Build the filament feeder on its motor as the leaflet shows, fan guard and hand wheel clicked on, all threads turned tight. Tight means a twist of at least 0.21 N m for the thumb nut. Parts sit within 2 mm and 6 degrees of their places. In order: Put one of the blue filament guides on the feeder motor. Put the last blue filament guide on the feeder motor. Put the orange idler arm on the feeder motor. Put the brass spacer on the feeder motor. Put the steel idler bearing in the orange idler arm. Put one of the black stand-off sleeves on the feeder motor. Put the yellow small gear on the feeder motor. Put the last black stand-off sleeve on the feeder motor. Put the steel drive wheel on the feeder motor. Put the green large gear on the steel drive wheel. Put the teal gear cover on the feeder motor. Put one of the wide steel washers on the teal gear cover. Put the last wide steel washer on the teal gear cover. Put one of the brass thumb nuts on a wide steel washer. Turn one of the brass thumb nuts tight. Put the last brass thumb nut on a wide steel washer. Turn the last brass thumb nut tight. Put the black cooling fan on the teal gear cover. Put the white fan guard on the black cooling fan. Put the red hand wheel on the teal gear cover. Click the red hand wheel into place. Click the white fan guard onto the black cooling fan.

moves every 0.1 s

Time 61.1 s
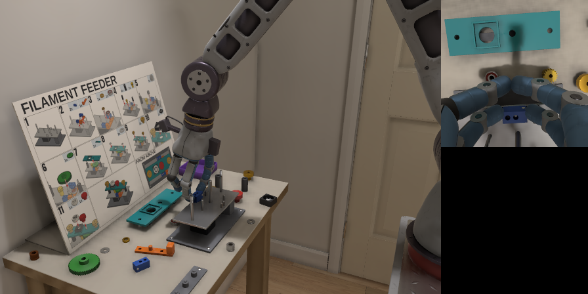C521 R484604457483598509548500588000t518490643i518504642m482519646r482480646e558476429

Rt500493503i500510504m500495499r500505499
Rm500496499
Rt500491502i500512503m500499499r500501499
Rt500491501i500512502m500504499r500497499
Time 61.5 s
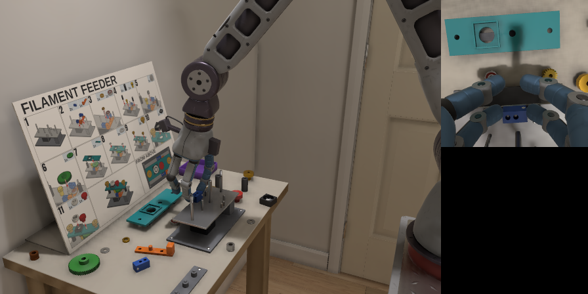C521 R484604457483598509548500588014t518483646i518514645m482520647r482479647e558476429

Rt500492501i500511502m500505500r500496500
Ri500508501m500505500r500496500
hold
Rt500499500m500501500
hold
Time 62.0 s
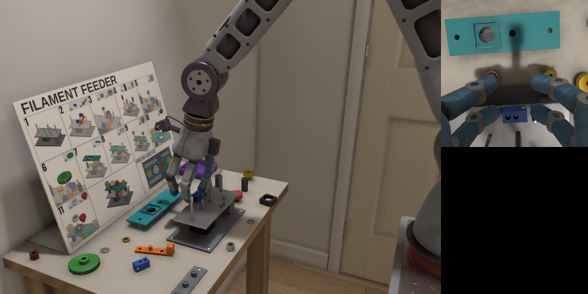C521 R484604457483598509548500588033t518476647i518524647m482525646r482475646e558476429

hold
R498487496500501500500t500498500i500502500m500501500r500499500
R494477489500503500500
R485481472500508500500
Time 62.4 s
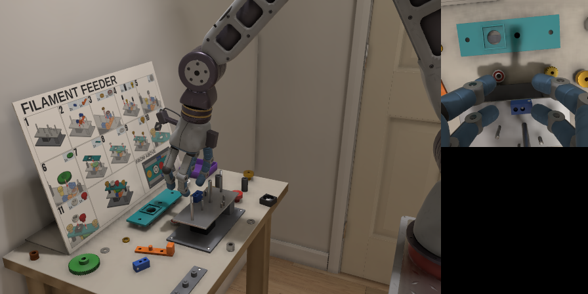C521 R482598454483598510551500586037t518474647i518526647m482526647r482474646e560475427

R476497456500512500500
R470509447500515500500
R470515445500515500500
R470518445500515500500
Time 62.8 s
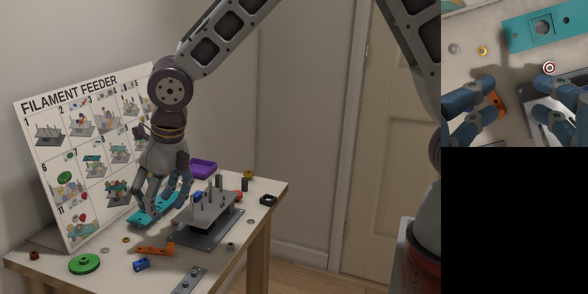C521 R472601436486598513566500576037t518473647i518527647m482526647r482474646e552478418

R472517448500515500500
R477513459500512500500
R484509470499509500500
R492505484
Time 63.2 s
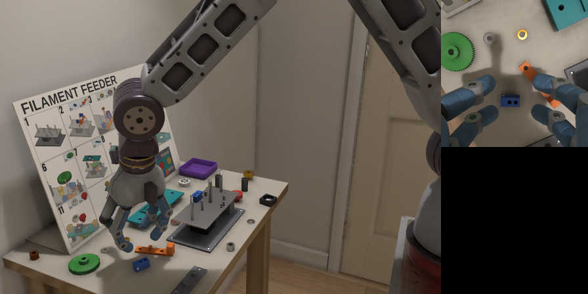C521 R462606419489598515578499563037t518473647i518527647m482526647r482474646e542485410

hold
R500500500500500501500
hold
hold
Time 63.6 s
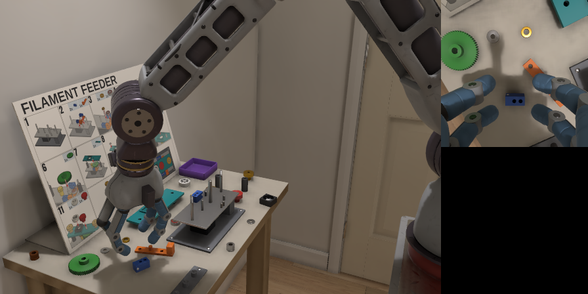C521 R462607417488598515578500562037t518473647i518527647m482526647r482474646e542485409

R499512502500502500500
R499522503500503500500
R499526502
R500518500
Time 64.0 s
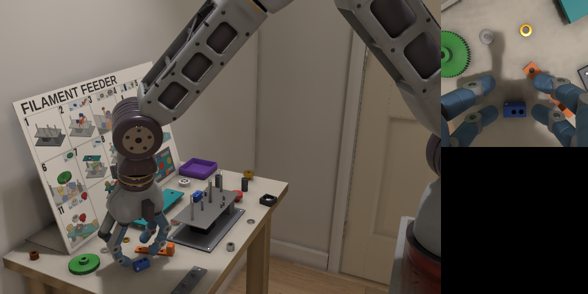C521 R461614418488598515580500560037t518473647i518527647m482526647r482474646e538488409

R500511500
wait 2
R500500500
Rt500502500i500498500m500498500r500501500
R500501500t500505500i500495500m500495500r500505500
Rt500508500i500491500m500492500r500508500
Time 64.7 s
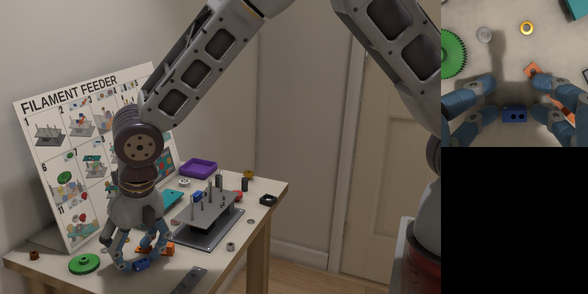C521 R461616418488598515580500560034t518475646i518525647m482524647r482475646e536489409

R500501500t500505500i500495500m500495500r500509500
Rt500505500i500495500m500495500r500504500
Rt500501500i500498500m500498500r500501500
Rt500504499i500494498m500492498r500506498
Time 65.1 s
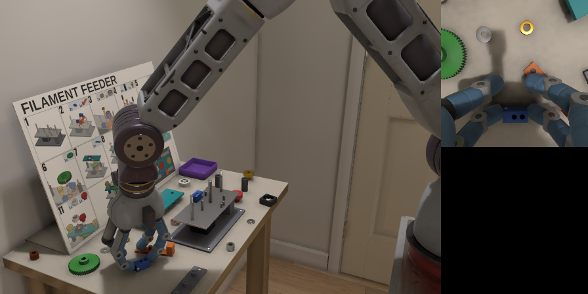C521 R461616418488598515580500560021t518482646i518519647m482521647r482480647e536489409

Rt500507497i500489495m500487495r500512495
Rt500510496i500485494m500482493r500517493
Rt500507497
Ri500494498r500516494
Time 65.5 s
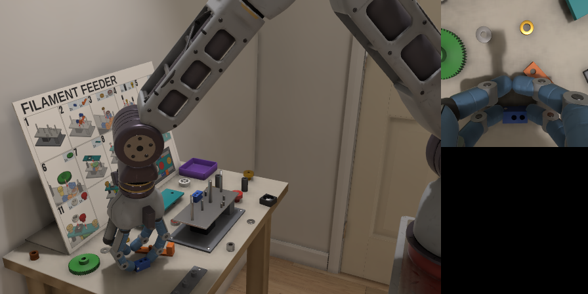C521 R461617418488598515580500560000t518491643i518505641m482519646r482481646e536490409

hold
Ri500499500
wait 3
R500487500
R500473500
R501457501500496500500
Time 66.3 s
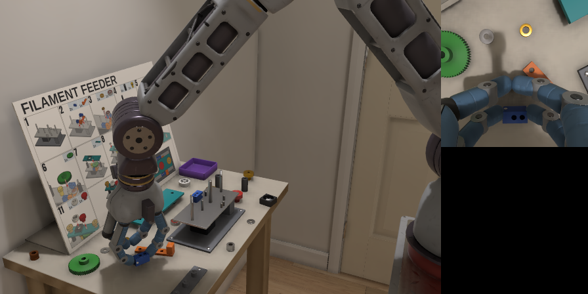C521 R461613418488598515580500560000t518491643i518505642m482519646r482481646e539487410

R502452502500490499500
R505458504500480500500
R507472507500471500500
R510484508500466500500
